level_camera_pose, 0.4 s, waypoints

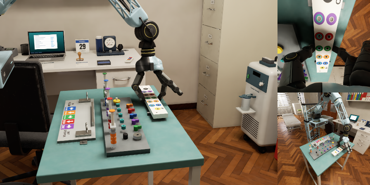R 49 430 1139, 7 99 -14, 98 -4 18, 51, tips 0 -38 176, 30 121 160, 0 36 178, -30 121 160. Camera 466, 0 34 94, 100 1 0
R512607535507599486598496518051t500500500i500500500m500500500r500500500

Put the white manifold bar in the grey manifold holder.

R512604535507599486598496518035t500512497i500488509m500481495r500488509
